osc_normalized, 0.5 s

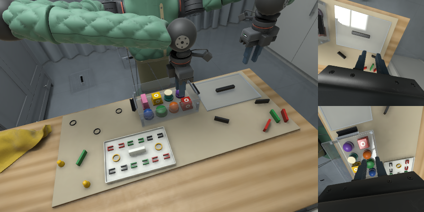R 665 8 144, 1 0 -100, 100 8 1, 26. L 613 301 182, 0 -1 -100, -8 100 -1, 28. Camera 1120 -127 587, -66 7 -74, 19 98 -8

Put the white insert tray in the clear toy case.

[0.440, -0.590, -0.143, 0.004, 0.005, -0.021, 0.53, 0.003, -0.001, -0.002, 0.000, 0.000, 0.000, 0.49]
